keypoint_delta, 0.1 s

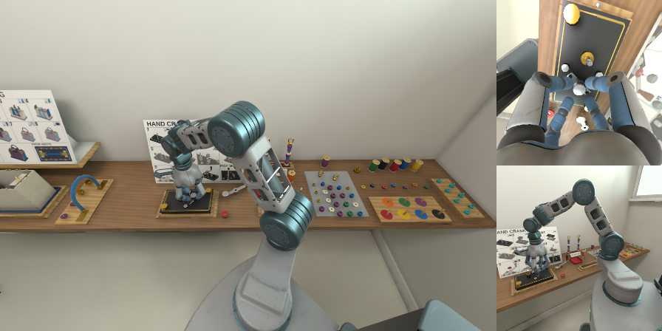R -229 657 499, 0 100 0, 51 0 86, 36, tips 0 -28 157, 28 0 157, 0 28 157, -28 0 157. Base. Head -43 45. Camera 742, 0 71 71, 100 0 0

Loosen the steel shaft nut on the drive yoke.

R501500500478500516522500486t500500499i500500500m500500500r500500500 B500500500
